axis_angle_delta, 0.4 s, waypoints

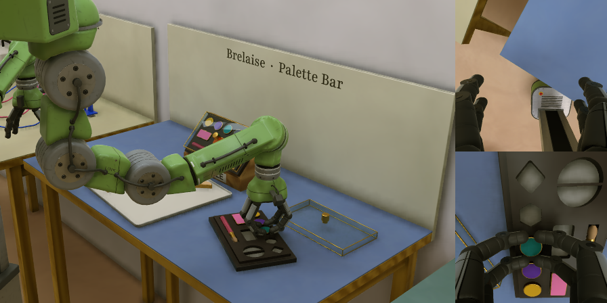R 375 -523 21, 0 0 -100, -54 84 0, 6, tips 19 -10 132, 18 12 134, -18 10 133, -18 -11 133. L 587 243 107, 0 0 -100, 0 -100 0, 126, tips 18 74 147, 18 -74 147, -18 -74 147, -18 74 147. Base. Camera -905 -783 772, 89 25 -38, 27 -96 1

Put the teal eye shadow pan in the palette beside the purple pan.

right position: 0.3 0.4 1.3; rotation: 0.10 0.08 -0.99 0.3; gripper: 3.3; thumb: 0.0 -1.4 -0.1; index: 0.0 1.3 -0.3; middle: 0.0 1.4 -0.3; ring: 0.0 -1.4 -0.3
left position: 0.0 -0.1 0.0; rotation: -0.20 -0.98 0.04 0.1
base: 0.0 0.0 0.0
